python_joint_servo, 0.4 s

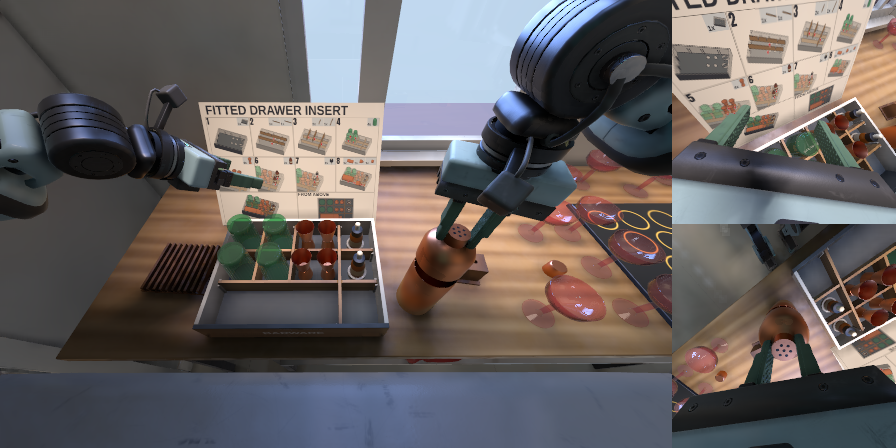R joints 128 46 -79 125 -70 99 103, 377 -173 235, -6 3 -100, 37 93 0, 30. L joints 133 61 -104 121 74 -44 -148, 548 191 206, 57 -44 -70, -60 -80 1, 90. Torso joints 397. Base. Head 0 52. Camera 193 0 494, 62 0 -79, 0 -100 0
right.servo_j([2.230, 0.801, -1.386, 2.174, -1.219, 1.736, 1.799])
right.gripper.move(0.030)
left.servo_j([2.314, 1.071, -1.809, 2.117, 1.295, -0.771, -2.584])
left.gripper.move(0.090)
torso.move(0.397)
base.move(0.000, 0.000, 0.000)
head.move(-0.001, 0.906)

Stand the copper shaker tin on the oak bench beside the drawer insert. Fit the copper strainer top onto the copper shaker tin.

right.servo_j([2.181, 0.812, -1.393, 2.151, -1.228, 1.719, 1.719])
right.gripper.move(0.000)
